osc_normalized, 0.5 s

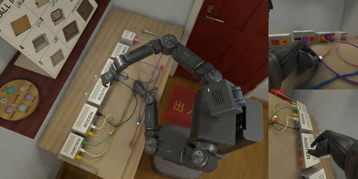R 630 -139 171, 0 1 -100, 76 65 1, 3, tips 13 28 105, 13 50 105, 5 37 62, -8 34 55, -18 33 50. L 462 -272 24, 12 -73 -67, -94 13 -31, 7, tips 14 -26 105, 13 -55 105, 6 -36 62, -9 -34 55, -18 -33 50. Base. Camera 383 402 1397, 6 -41 -91, -98 -22 3

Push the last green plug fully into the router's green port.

[0.000, 0.000, 0.000, 0.000, 0.000, 0.000, 0.91, 0.000, 0.000, 0.000, 0.000, 0.000, 0.000, 0.000, 0.000, 0.000, 0.000, 0.000, 0.000, 0.000, 0.000, 0.000, 0.008, 0.018, -0.005, 0.000, 0.000, 0.000, 1.00, 0.006, -0.071, -0.023, 0.008, 0.073, -0.022, 0.000, 0.000, -0.020, 0.001, 0.001, -0.019, -0.002, 0.000, -0.009, 0.000, 0.000, 0.000]
